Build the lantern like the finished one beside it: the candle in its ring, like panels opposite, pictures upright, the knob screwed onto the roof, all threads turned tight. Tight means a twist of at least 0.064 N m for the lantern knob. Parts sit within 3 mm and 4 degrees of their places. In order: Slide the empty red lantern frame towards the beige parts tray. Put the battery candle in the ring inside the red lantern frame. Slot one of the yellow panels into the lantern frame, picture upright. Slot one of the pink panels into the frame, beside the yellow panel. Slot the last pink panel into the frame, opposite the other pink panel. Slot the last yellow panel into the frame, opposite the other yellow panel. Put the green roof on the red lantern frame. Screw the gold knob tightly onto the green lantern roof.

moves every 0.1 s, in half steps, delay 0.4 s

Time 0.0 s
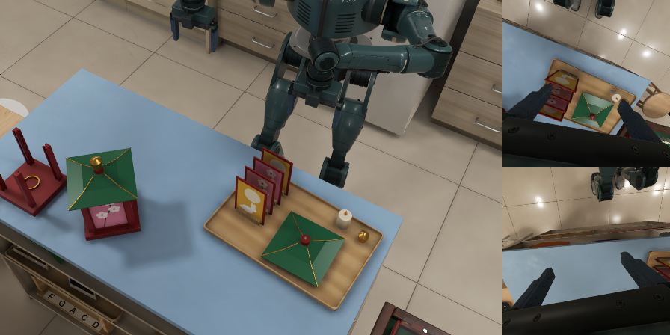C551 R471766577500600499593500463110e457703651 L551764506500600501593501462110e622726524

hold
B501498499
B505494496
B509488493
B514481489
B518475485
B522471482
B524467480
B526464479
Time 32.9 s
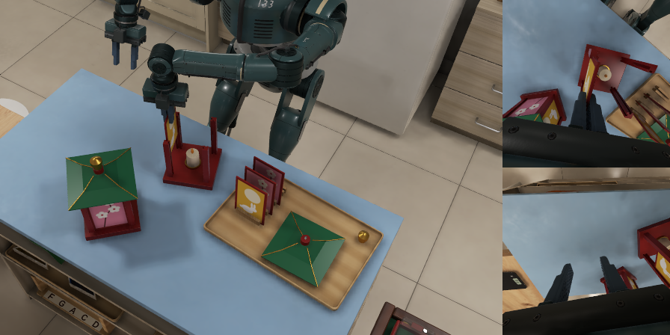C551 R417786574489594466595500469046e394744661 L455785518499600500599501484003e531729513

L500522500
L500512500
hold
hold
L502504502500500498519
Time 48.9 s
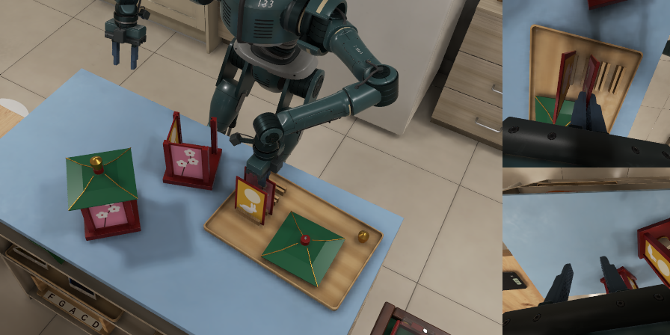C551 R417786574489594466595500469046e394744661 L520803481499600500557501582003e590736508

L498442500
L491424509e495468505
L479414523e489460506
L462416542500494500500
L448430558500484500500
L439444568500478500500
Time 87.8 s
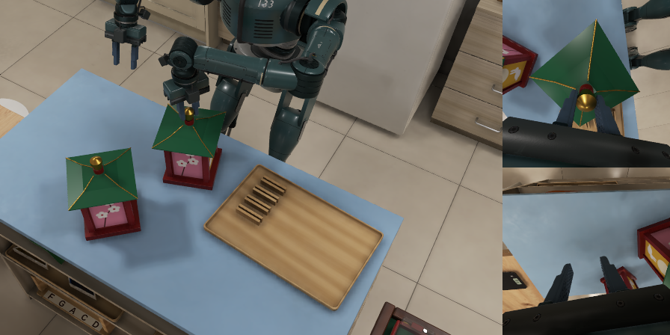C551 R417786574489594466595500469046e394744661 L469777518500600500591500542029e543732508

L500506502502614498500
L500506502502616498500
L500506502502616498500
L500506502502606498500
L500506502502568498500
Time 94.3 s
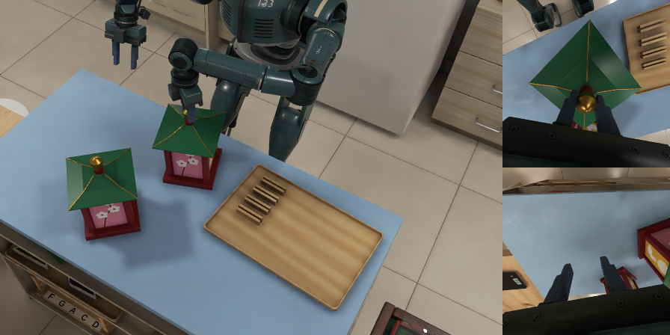C551 R417786574489594466595500469046e394744661 L469778519501600501533500406029e542737507

L500502500500490500510
L500502500500478500500
L500502500500442500500e500488502
L500500500500408500500
L500496500498390500500
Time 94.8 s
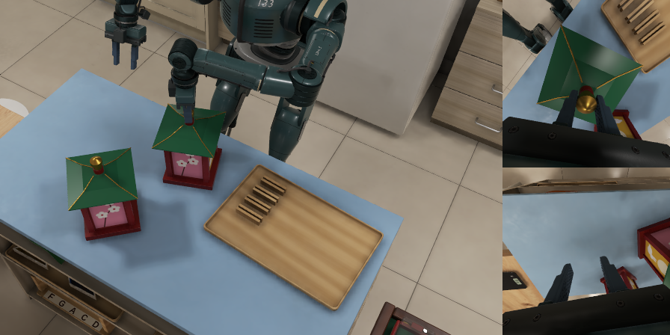C551 R417786574489594466595500469046e394744661 L469778519501600501503501400029e542737507

L500498500498386500500
L500500500500386500500
L500500500500386500500
L500500500498386500500
L498500500498386500500
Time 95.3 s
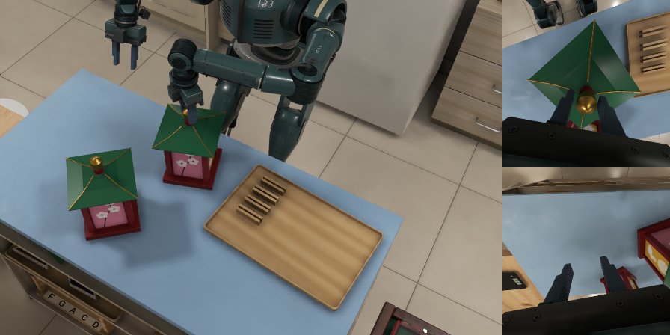C551 R417786574489594466595500469046e394744661 L469779519501600501557500418039e542735507

L500500500498386500500e502486502
L500500500500384500500
L500500500500386500500
L500500500498386500500
L500500500498386500500e503482504
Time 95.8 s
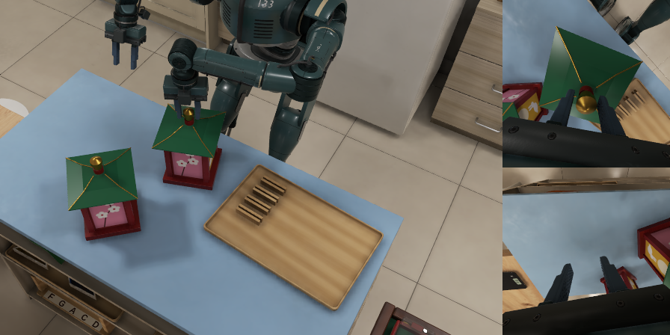C551 R417786574489594466595500469046e394744661 L469779519501600501600499506039e543733507

L500500500500386500500
L500498500500386500500
L500500500498386500500
L500500500498386500500
L500500500498386500500e501480506
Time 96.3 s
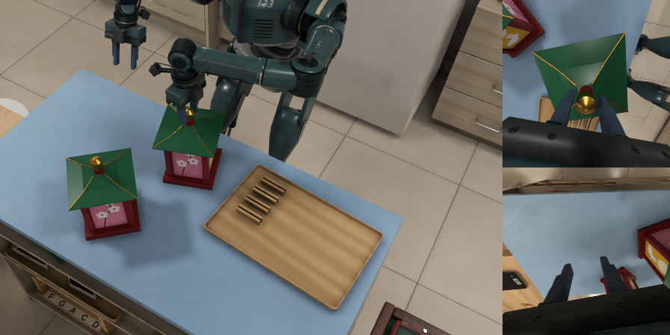C551 R417786574489594466595500469046e394744661 L469779519501600501546499589039e543730508

L500500500500384500500
L498500500500386500500
L500500500500386500500
L500500500498394500500
L500500500498430498500
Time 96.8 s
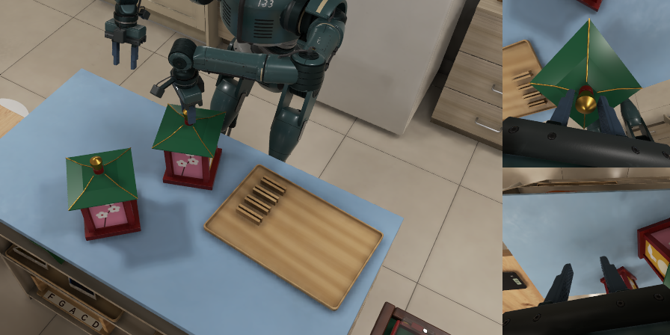C551 R417786574489594466595500469046e394744661 L469779519501600501448500586039e543726509

hold
L500500500500496500500
hold
hold
L500500500502508500483
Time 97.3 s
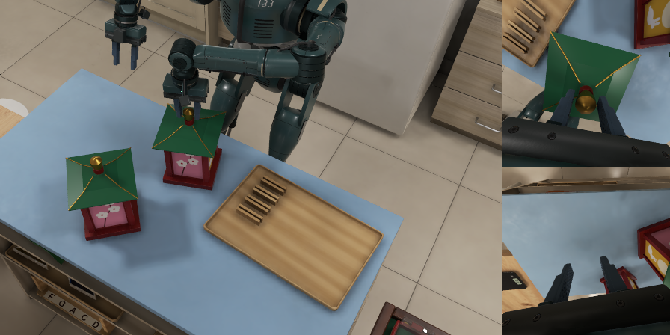C551 R417786574489594466595500469046e394744661 L469779519501600500401501512039e543722510

L500500500502522500500
L500500500500556500500
L498500500500592500500
L498500500500612500500
L498500500502614502492e499512496
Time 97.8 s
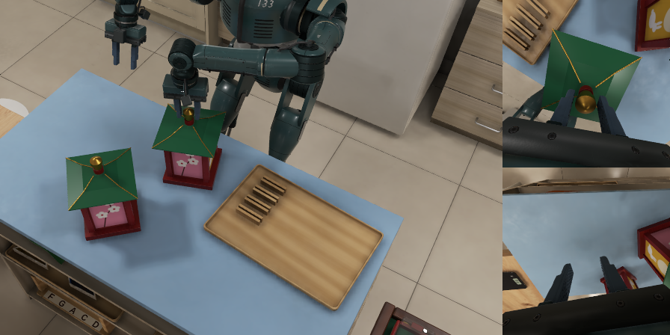C551 R417786574489594466595500469046e394744661 L469779519501600501401501512035e543722510

L498500502502614502500
L498500502502614500500
L498500502502616500500
L498502500502614502500
L498502500502614502500
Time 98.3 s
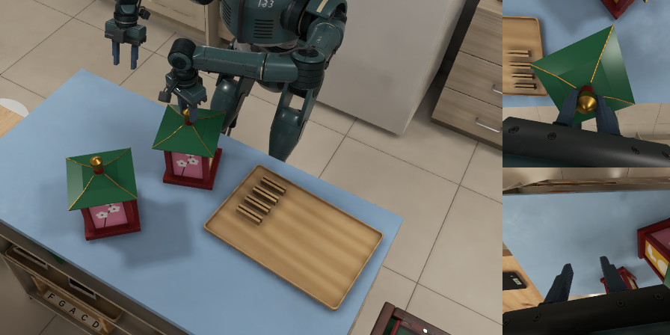C551 R417786574489594466595500469046e394744661 L469779519501600501437500578029e543726509

L498502500502614500500
L498502500502616500500
L500502500502616500500
L500502500502614500500
L500502500502614500500
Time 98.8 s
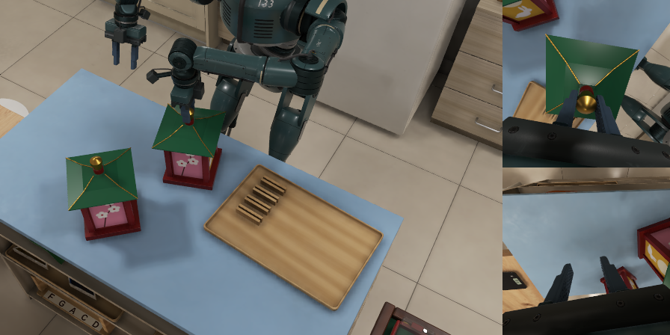C551 R417786574489594466595500469046e394744661 L469779519501600500534500594029e543729508

L498502500502614498500e496506501
L498502500502614498500
L500502500502614498500
L500502500502616500500
L500502500502616500500
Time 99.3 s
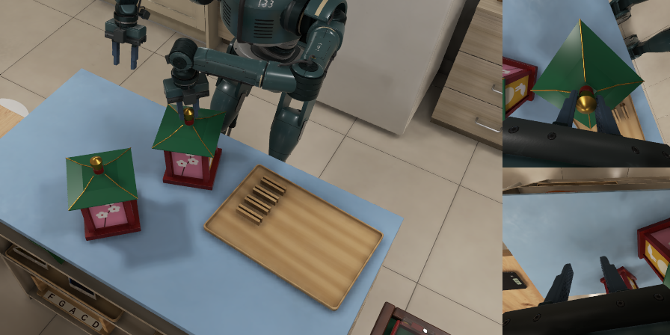C551 R417786574489594466595500469046e394744661 L469779519500600500598500520029e543733507

L498502500502614500500
L498502500500614500500
L498502500500606500500
L498502500500570500500
hold
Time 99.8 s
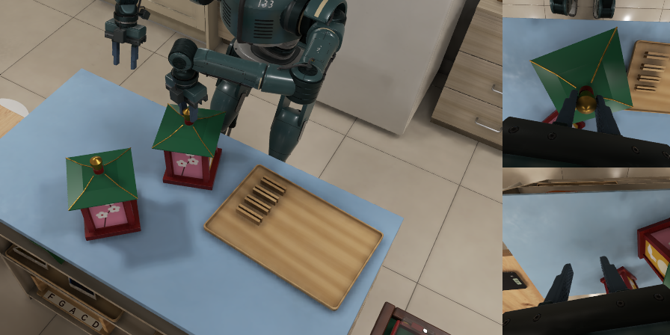C551 R417786574489594466595500469046e394744661 L469779519500600501567500426029e542736507

hold
hold
hold
L498502500500492500510
L498502500500478500500
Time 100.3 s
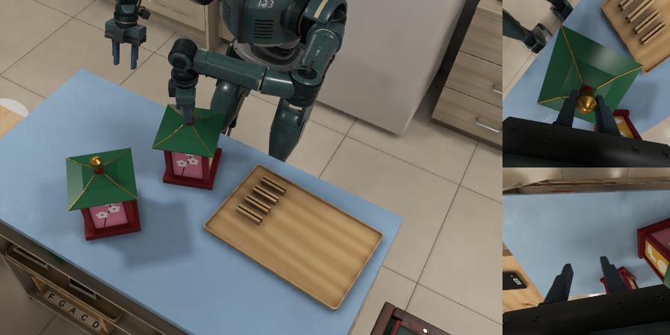C551 R417786574489594466595500469046e394744661 L469779519500600501502501400029e542737507

L500502500500444500500
L500500500500412500500e502484502
L500498500498394500500
L500498500498390498500
L500500500500392500500
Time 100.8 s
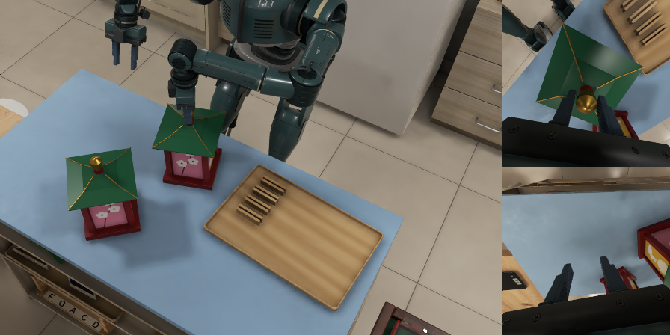C551 R417786574489594466595500469046e394744661 L469779519501600501509501400039e542737507

L500500500500392500500
L502500500498390500500
L500500500498390500500
L500500500500390500500
L500500500500392500500
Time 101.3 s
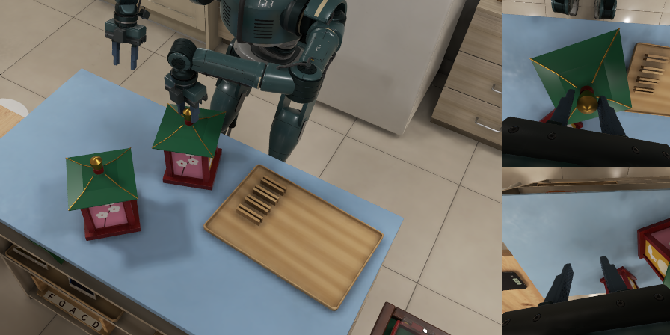C551 R417786574489594466595500469046e394744661 L469779519501600501583500444039e542735507

L500500500500392500500
L500500500498390500500e503480504
L500500500498390500500
L500500500498392500500
L500500500500392500500
